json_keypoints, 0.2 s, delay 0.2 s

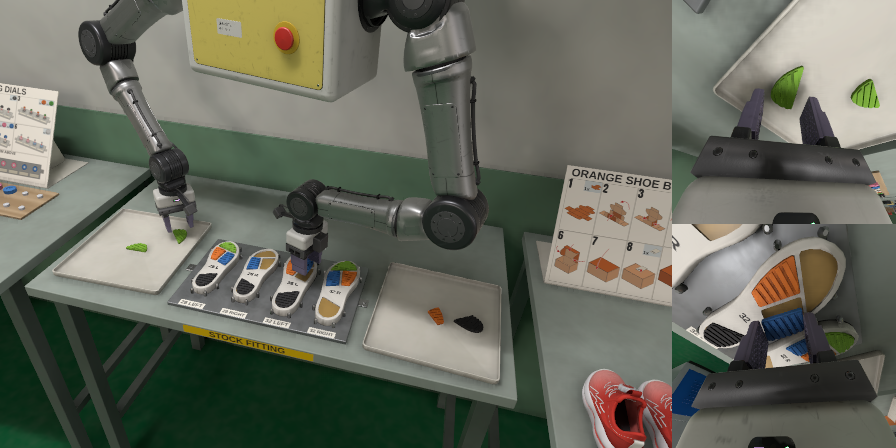R 34 -33 66, 0 1 -100, 100 -10 0, 46. L 20 362 45, 0 0 -100, -84 55 0, 46. Base. Camera -726 -483 767, 74 37 -55, 47 -88 5
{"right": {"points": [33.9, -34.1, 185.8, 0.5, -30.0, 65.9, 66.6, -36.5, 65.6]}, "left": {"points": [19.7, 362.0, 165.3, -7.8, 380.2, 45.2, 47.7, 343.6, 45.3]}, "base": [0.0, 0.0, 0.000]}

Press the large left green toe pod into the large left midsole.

{"right": {"points": [33.5, -34.9, 166.6, 5.1, -31.2, 46.7, 61.1, -36.7, 46.5]}, "left": {"points": [19.7, 360.8, 141.7, -8.1, 378.8, 21.7, 47.7, 342.8, 21.8]}, "base": [0.0, -0.1, 0.000]}
